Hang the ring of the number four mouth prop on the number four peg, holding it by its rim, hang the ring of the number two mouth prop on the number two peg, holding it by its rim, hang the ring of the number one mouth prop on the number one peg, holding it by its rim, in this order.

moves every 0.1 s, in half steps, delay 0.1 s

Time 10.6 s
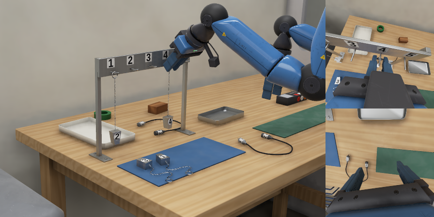C516 R593604641488599497552509585094e672566615 L506574611451571551572500569019e597568545

L500500500
hold
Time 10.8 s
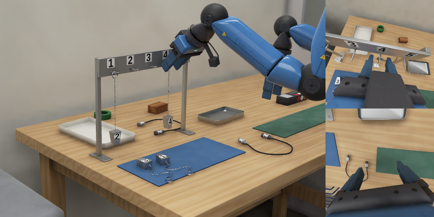C516 R593604641488599497552509585094e672566615 L506574611451571551572500569044e597568545

hold
hold
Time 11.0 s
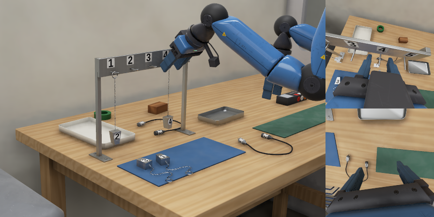C516 R593604641488599497552509585094e672566615 L506574611451571551572500569046e597568545

hold
hold
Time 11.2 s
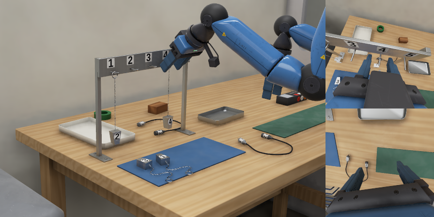C516 R593604641488599497552509585094e672566615 L506574611451571551572500569046e597568545

L507500491
L517500482
